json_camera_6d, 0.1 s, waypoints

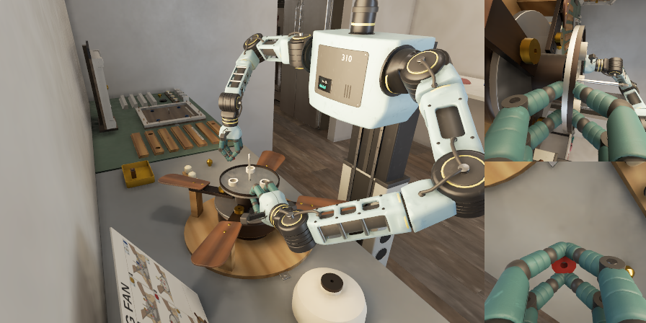R -44 -22 1241, 1 89 45, -95 -13 27, 0, tips 20 -3 129, 19 4 130, -19 2 130, -19 -4 131. L 47 93 846, -31 -23 92, -10 -96 -27, 0, tips 19 10 129, 19 -6 130, -19 -7 129, -19 9 129. Base. Camera 631, -1 -89 -46
{"right": {"position": [-0.044, -0.022, 1.241], "rotation": [-0.298, 0.434, -0.850, -0.954, -0.130, 0.268], "gripper": 0.000, "thumb": [0.020, -0.003, 0.129], "index": [0.019, 0.004, 0.130], "middle": [-0.019, 0.002, 0.130], "ring": [-0.019, -0.004, 0.131]}, "left": {"position": [0.047, 0.093, 0.846], "rotation": [-0.946, 0.177, -0.271, -0.101, -0.957, -0.270], "gripper": 0.000, "thumb": [0.019, 0.010, 0.129], "index": [0.019, -0.006, 0.130], "middle": [-0.019, -0.007, 0.129], "ring": [-0.019, 0.009, 0.129]}, "base": [0.000, 0.000, 0.000]}

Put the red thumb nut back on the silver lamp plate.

{"right": {"position": [-0.026, -0.039, 1.123], "rotation": [0.229, 0.443, -0.867, -0.973, 0.116, -0.198], "gripper": 0.000, "thumb": [0.019, 0.006, 0.125], "index": [0.019, -0.014, 0.120], "middle": [-0.019, -0.016, 0.120], "ring": [-0.019, 0.016, 0.120]}, "left": {"position": [0.047, 0.092, 0.846], "rotation": [-0.946, 0.174, -0.274, -0.096, -0.956, -0.277], "gripper": 0.000, "thumb": [0.019, -0.016, 0.114], "index": [0.019, 0.030, 0.104], "middle": [-0.019, 0.027, 0.102], "ring": [-0.019, -0.030, 0.096]}, "base": [0.000, 0.000, 0.000]}
